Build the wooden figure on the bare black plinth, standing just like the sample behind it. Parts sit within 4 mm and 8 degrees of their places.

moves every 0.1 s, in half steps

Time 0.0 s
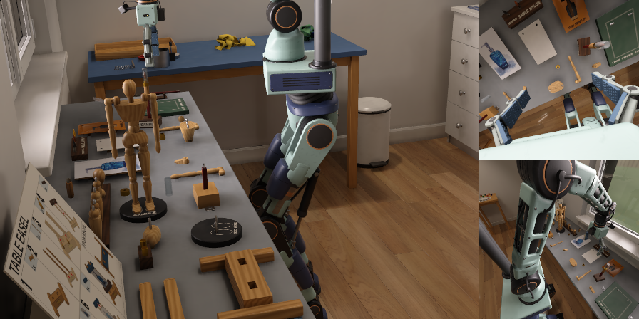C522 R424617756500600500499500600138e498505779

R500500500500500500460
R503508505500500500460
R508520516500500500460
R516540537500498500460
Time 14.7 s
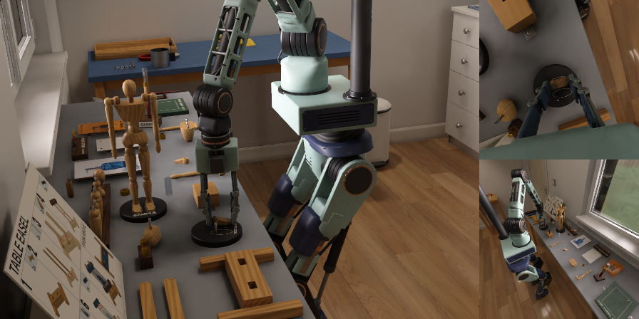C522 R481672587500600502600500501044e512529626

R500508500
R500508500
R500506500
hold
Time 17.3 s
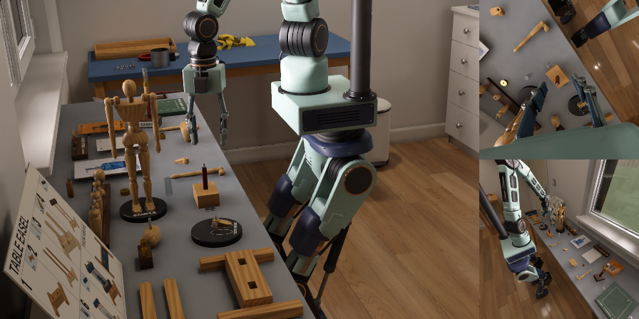C522 R473640638500600500598500482062e522503666

R470524616502510499500
R466532614502510499500
R465540612503510501500
R462544607501510502500
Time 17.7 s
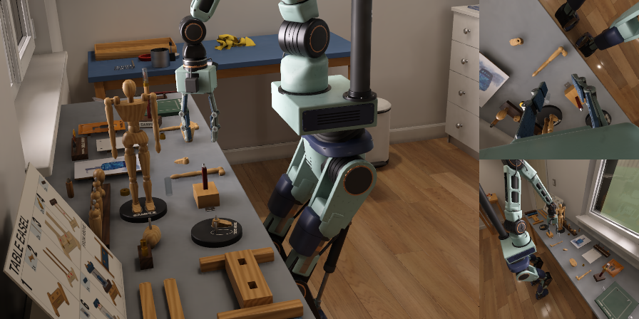C522 R466647663501600500597499475062e515504670

R460550604501508502500
R458554600501508502500
R452558599501508502500
R451556593502506499500
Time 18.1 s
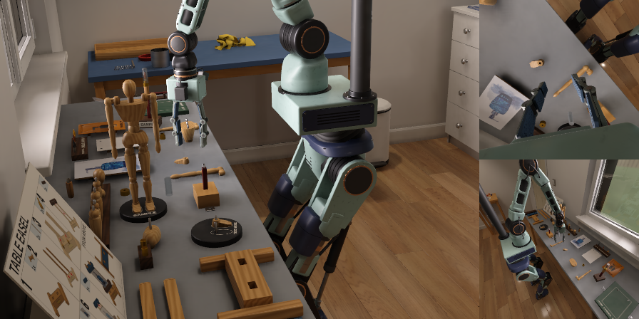C522 R456659685501600500595499469062e498510674

R453550580502506499500
R458544565501504502500
R470530544
R482516525501502502500
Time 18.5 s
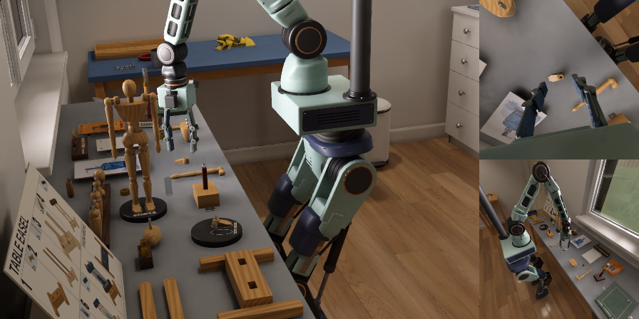C522 R448668698501600500594499467062e483518681

R490506511
R498502504
hold
hold
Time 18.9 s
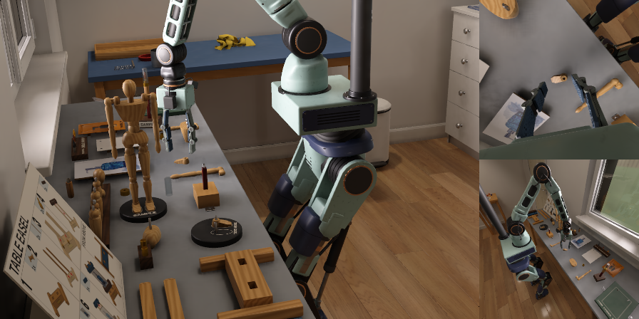C522 R448668699501600500594499466062e482519682

R501526497499498503500
R501548497
R500544500
R499522498500498500500
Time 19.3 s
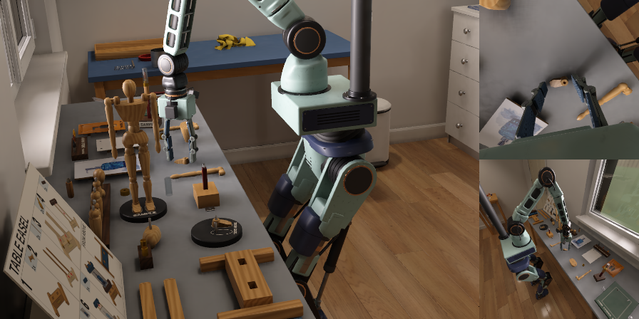C522 R448676698500600500594500467062e477524684

R500508500
R500506500
hold
hold
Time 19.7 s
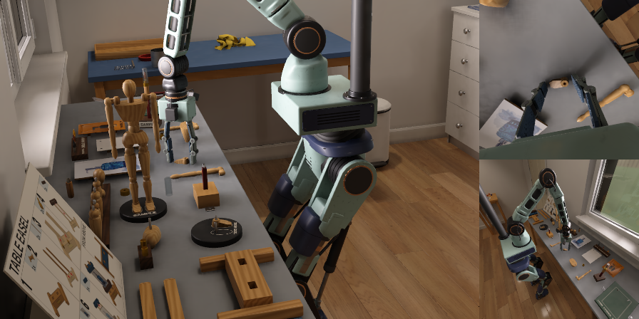C522 R448677698500600500595500468062e476525685

R500498500500500500476
hold
R500500500
hold
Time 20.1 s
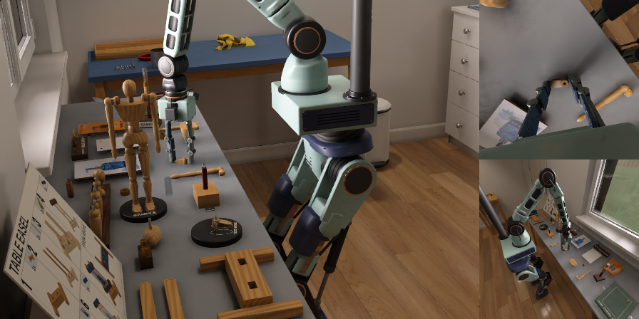C522 R448677698500600500595500468045e476525685

hold
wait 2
R500500500500500500490
hold
hold
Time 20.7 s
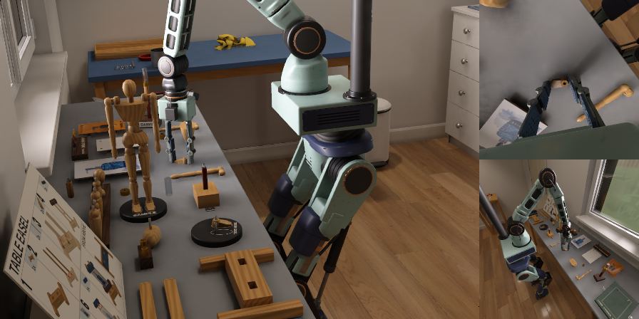C522 R448677698500600500595500468044e476525685

hold
hold
R500490500
R500476500
R500456500
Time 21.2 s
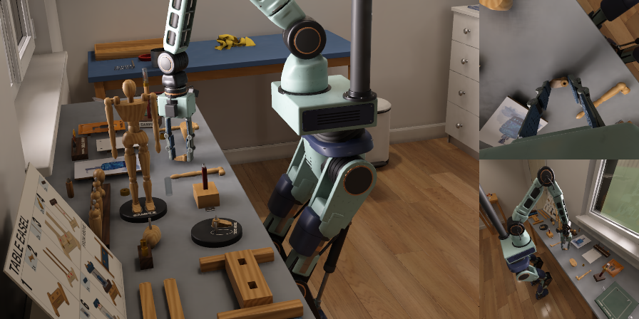C522 R448674698500600500595500468044e478523684

R500440500500496500500
R505428492500480500500
R509424480500462500500
R517430462502446499500
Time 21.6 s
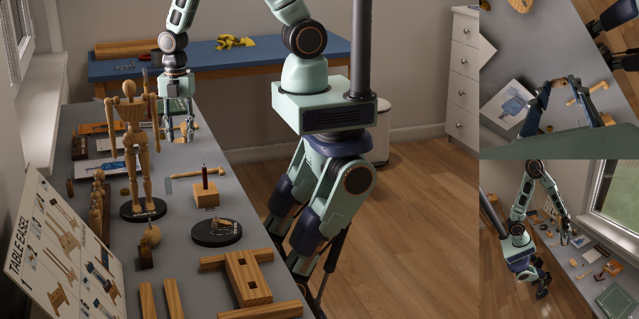C522 R449657696499600500599501487044e491513681

R522440447502436499500
R526448435500432500500
R529456431500432500500
R530462426499432498500
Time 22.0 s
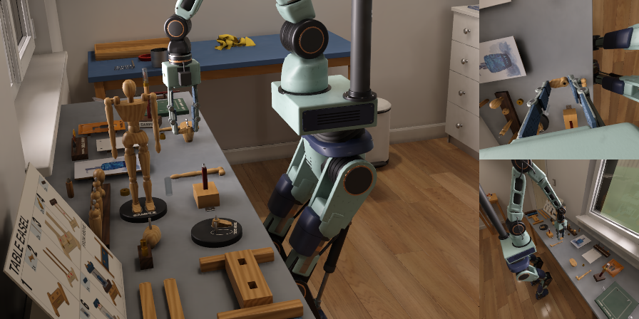C522 R455646681499600500592501539044e506506679

R531468423501430497500
R530476421500430500500
R529480420500432500500
R530482419499432498500
